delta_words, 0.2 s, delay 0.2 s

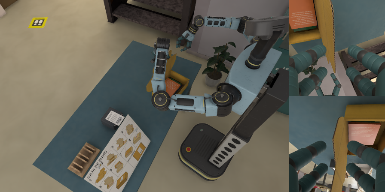R 229 1075 1107, -48 83 -28, 70 18 -69, 28, tips 19 -22 131, 19 22 131, -19 22 131, -19 -21 131. L 66 950 902, -2 89 45, -74 -31 59, 28, tips 18 22 131, 19 -22 131, -19 -22 131, -19 22 131. Base. Camera 2121, -3 84 54, 100 4 0

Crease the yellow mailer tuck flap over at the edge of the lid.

R left 1 up 1 near 2 tipaway 0 open 1t500500499i500500500m500500500r500500500 L left 1 down 15 near 4 tipaway 0 close 1t500500500i500500500m500500500r500500500 B500500500
